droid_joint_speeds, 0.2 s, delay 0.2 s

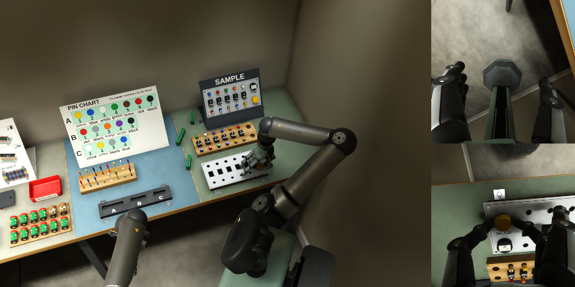R joints 45 138 -57 130 -65 25 57, 193 -553 902, 3 3 -100, 76 65 4, 36, tips 0 -28 145, 23 90 140, 0 26 146, -23 80 144. L joints 127 12 -112 102 -70 33 -92, 484 22 946, 0 0 -100, 0 -100 0, 126, tips 0 76 145, 23 -74 147, 0 -74 147, -23 -74 147. Torso joints 595. Base. Camera 4 425 2385, 23 -55 -80, -92 -38 0

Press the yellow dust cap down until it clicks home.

[0.00, 0.04, 0.06, 0.01, -0.03, 0.06, 0.00, 0.69, 0.000, 0.000, 0.000, 0.000, 0.014, -0.014, 0.000, 0.000, 0.000, 0.000, 0.022, -0.019, 0.00, 0.00, 0.00, 0.00, 0.00, 0.00, 0.00, 0.00, 0.000, 0.000, 0.000, 0.000, 0.000, 0.000, 0.000, 0.000, 0.000, 0.000, 0.000, 0.000, 0.000, 0.000, 0.000, 0.00]
